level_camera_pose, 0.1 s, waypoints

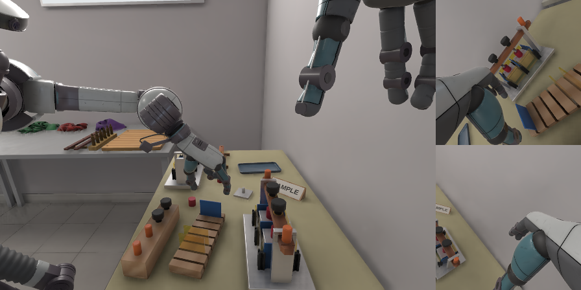R 153 31 247, 0 100 0, 93 0 37, 119, tips 21 -14 152, 30 130 154, 6 130 155. L -30 337 601, 7 97 24, -96 0 28, 53, tips 21 -8 153, 22 -108 155, 9 -54 92. Base. Camera 461, -1 32 95, 100 2 0
R538508312500600500593500537119t500500500i500500500m500500500 L492584400507597524404500528053t500500500i500500500m500500500 B500500500

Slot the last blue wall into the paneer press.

L492585400507597524404500528053 B500499500
